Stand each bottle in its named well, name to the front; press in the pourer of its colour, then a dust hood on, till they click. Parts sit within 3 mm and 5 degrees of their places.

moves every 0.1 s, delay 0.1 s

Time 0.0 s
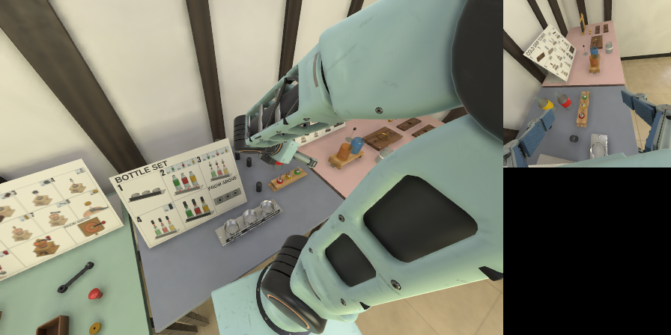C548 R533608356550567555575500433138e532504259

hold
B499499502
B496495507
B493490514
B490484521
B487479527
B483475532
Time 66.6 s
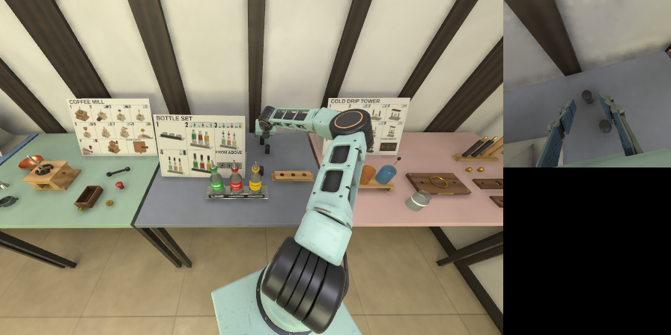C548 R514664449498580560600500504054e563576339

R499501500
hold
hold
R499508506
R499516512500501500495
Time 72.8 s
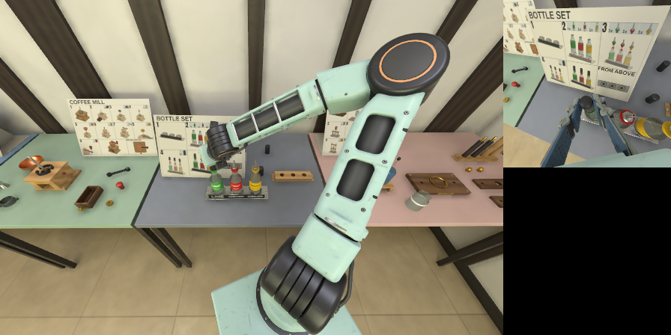C548 R461632368470579553587500549026e558534319

R500509500
R500511500
R500514500
R499501501499500500500
R499500501
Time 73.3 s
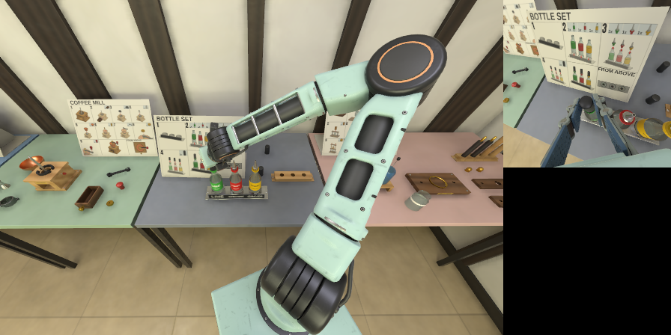C548 R461633368470578554587499549026e558535320

hold
hold
hold
hold
R500500500499500500517
hold
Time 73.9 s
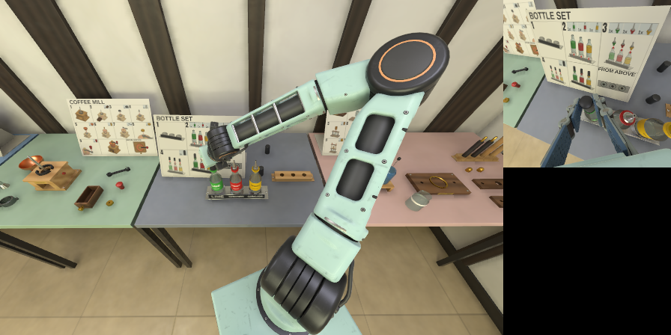C548 R461633368470579553587500549026e558534319

R501500500
hold
R500500500
hold
R500496500
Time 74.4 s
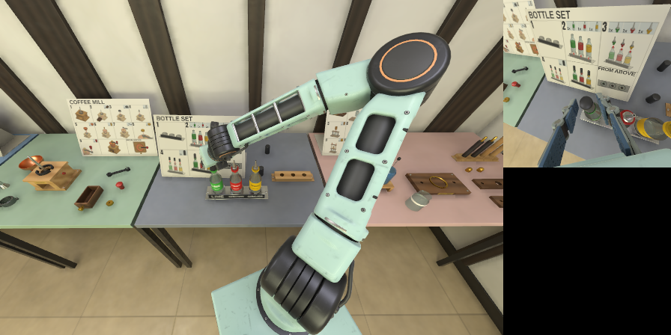C548 R461633368470579553587500549043e558534318

R500486500
R502473501e506488483
R507461503e513487475
R515460506e521493473
R526471511499499500500
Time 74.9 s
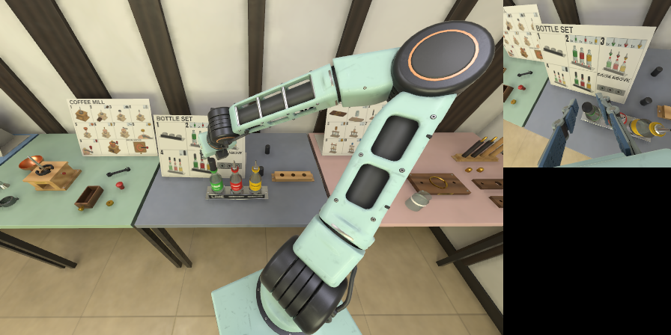C548 R463619369470579553587500549043e561530311

R537488516499498499504
R546507521
R550521523499499500505
R549529523499498500500e532530495
R546533523500498499500e528530497
